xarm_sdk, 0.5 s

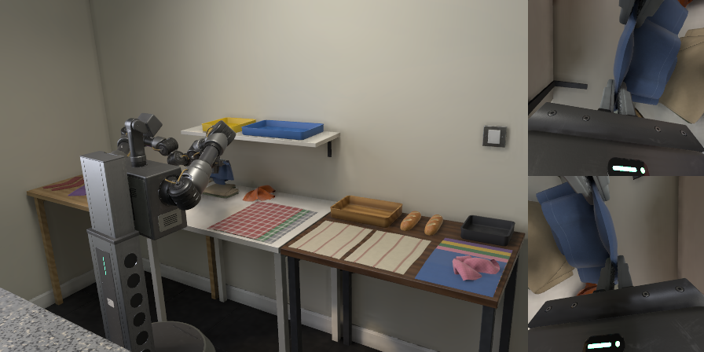R 645 124 997, 93 28 -24, 25 3 97, 8. L 634 226 995, 97 -9 -24, -25 -3 -97, 8. Base. Camera -1051 -1691 1645, 71 64 -29, 65 -75 -6
right.set_servo_cartesian([645.1, 124.1, 996.5, 104.1, -2.7, 106.4])
right.set_gripper_position(59)
left.set_servo_cartesian([634.3, 226.2, 994.6, -104.1, -2.8, -94.6])
left.set_gripper_position(59)
base.move(0.0, 0.0, 0.0)

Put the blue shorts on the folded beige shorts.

right.set_servo_cartesian([699.2, 131.8, 994.4, 99.5, -1.9, 106.4])
right.set_gripper_position(42)
left.set_servo_cartesian([688.1, 235.1, 994.7, -99.8, -2.1, -94.9])
left.set_gripper_position(55)
